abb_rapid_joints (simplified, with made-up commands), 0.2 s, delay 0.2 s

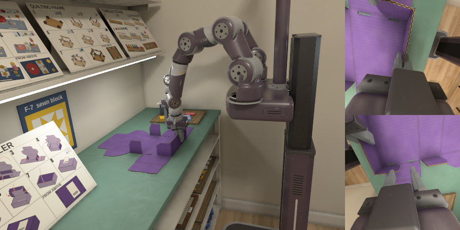R joints -13 30 55 61 14 33 -88, 471 -61 92, 0 13 -99, 100 0 0, 42. L joints -16 25 67 71 50 19 -122, 389 40 41, 1 -26 -97, -100 0 -1, 7. Torso joints 817. Base. Camera -45 1172 561, 36 -88 -31, -93 -36 -8
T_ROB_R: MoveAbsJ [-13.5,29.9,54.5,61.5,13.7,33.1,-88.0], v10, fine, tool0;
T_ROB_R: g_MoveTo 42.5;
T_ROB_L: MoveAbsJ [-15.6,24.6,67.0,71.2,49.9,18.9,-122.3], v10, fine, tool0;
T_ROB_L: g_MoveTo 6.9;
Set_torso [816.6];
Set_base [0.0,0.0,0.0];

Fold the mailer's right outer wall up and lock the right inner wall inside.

T_ROB_R: MoveAbsJ [-11.6,43.6,44.4,48.8,10.5,39.7,-86.6], v300, fine, tool0;
T_ROB_R: g_MoveTo 93.8;
T_ROB_L: MoveAbsJ [-15.5,25.0,66.5,71.3,49.5,19.0,-121.9], v10, fine, tool0;
T_ROB_L: g_MoveTo 1.2;
